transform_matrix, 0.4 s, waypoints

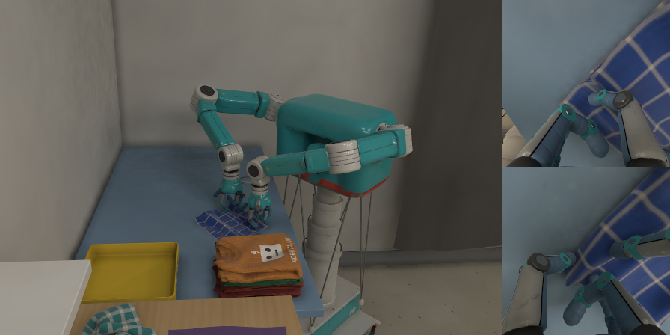R 418 -145 15, -4 1 -100, 99 -9 -5, 26, tips 0 -26 123, -17 0 79, 0 14 123, -98 0 106. L 426 1 14, -5 1 -100, 99 -9 -5, 29, tips 0 13 121, -17 0 79, 0 -30 123, -98 0 106. Base. Camera 1446 894 786, -68 -63 -38, -69 72 4
right matrix: 0.090 0.995 -0.045 0.418 0.996 -0.090 0.009 -0.145 0.005 -0.045 -0.999 0.015; gripper: 0.026; thumb: 0.000 -0.026 0.123; index: -0.017 0.000 0.079; middle: 0.000 0.014 0.123; ring: -0.098 0.000 0.106
left matrix: 0.092 0.995 -0.046 0.426 0.996 -0.091 0.013 0.001 0.009 -0.047 -0.999 0.014; gripper: 0.029; thumb: 0.000 0.013 0.121; index: -0.017 0.000 0.079; middle: 0.000 -0.030 0.123; ring: -0.098 0.000 0.106
base: 0.000 0.000 0.000

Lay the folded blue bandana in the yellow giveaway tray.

right matrix: 0.089 0.995 -0.040 0.418 0.996 -0.089 0.007 -0.146 0.003 -0.041 -0.999 0.012; gripper: 0.033; thumb: 0.000 -0.036 0.123; index: -0.017 0.000 0.080; middle: 0.000 0.013 0.123
left matrix: 0.092 0.995 -0.035 0.426 0.996 -0.092 0.007 0.001 0.004 -0.036 -0.999 0.012; middle: 0.000 -0.029 0.123
base: -0.001 0.000 -0.001
